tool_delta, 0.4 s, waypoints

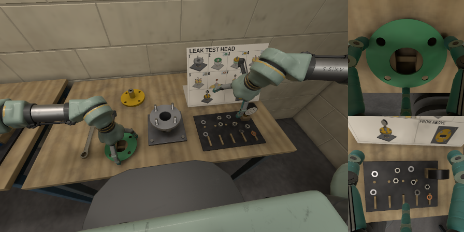R 252 397 416, 4 88 48, 93 14 -33, 142, tips 0 -82 147, 71 41 147, -71 41 147. L -237 551 269, 0 100 1, 79 0 62, 134, tips 0 76 147, 64 -37 147, -65 -38 147. Base. Head -8 52. Camera 1394, 0 79 62, 100 0 0

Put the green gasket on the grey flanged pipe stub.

R500500500t500500500i500500500 L498509469499501500485t500489502i485508503m515509503 B500500500
